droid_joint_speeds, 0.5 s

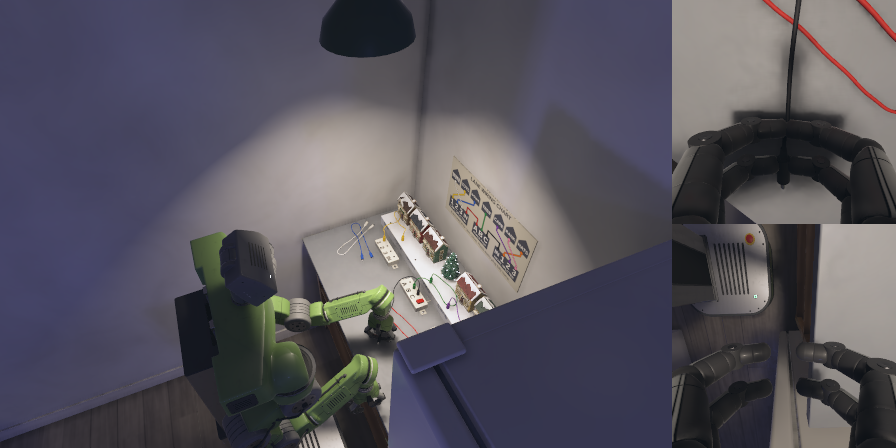R joints -11 -64 75 100 58 -145 69, 292 -158 48, 0 0 -100, 100 0 0, 20, tips 19 -18 131, 18 18 131, -18 19 131, -18 -19 131. L joints -18 -18 64 63 127 139 -75, 459 74 18, 1 -1 -100, 77 -63 1, 0, tips 18 7 130, 18 -4 130, -18 -11 129, -18 11 129. Torso joints 688. Base. Camera 79 -714 1532, 20 67 -71, 93 -35 -7

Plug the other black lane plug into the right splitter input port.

[0.00, 0.02, -0.02, 0.01, 0.00, 0.00, 0.00, 0.84, 0.000, 0.000, 0.000, 0.000, 0.000, 0.000, 0.000, 0.000, 0.000, 0.000, 0.000, 0.000, -0.18, 0.38, 0.41, -0.56, -0.60, 0.21, -0.25, 1.00, 0.000, 0.000, 0.000, 0.000, 0.000, 0.000, 0.000, 0.000, 0.000, 0.000, 0.000, 0.000, 0.003, 0.000, 0.000, 0.000]
